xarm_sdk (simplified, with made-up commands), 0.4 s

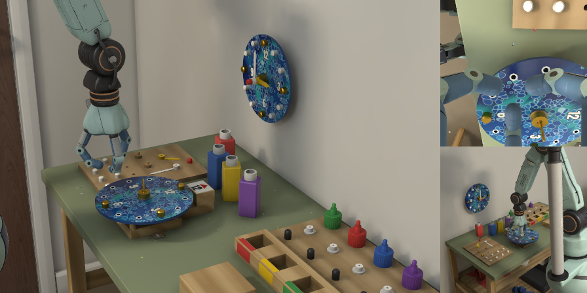R 311 27 101, 1 -1 -100, 87 -49 1, 26, tips 0 -21 133, 18 10 133, -19 10 133. Base. Camera -145 -1325 779, 43 81 -41, 88 -47 1
arm.set_servo_cartesian([310.6, 27.4, 100.7, 179.5, 0.2, 61.0])
arm.set_gripper_position(156)
arm.move_thumb(0.0, -20.8, 133.0)
arm.move_index(18.3, 10.4, 132.8)
arm.move_middle(-18.6, 10.3, 132.9)
base.move(0.0, 0.0, 0.0)

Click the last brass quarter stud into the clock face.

arm.set_servo_cartesian([356.1, 122.5, 98.9, 179.7, -0.2, 61.0])
arm.set_gripper_position(159)
arm.move_thumb(0.0, -21.1, 133.0)
arm.move_index(18.8, 10.7, 132.8)
arm.move_middle(-19.0, 10.5, 132.8)
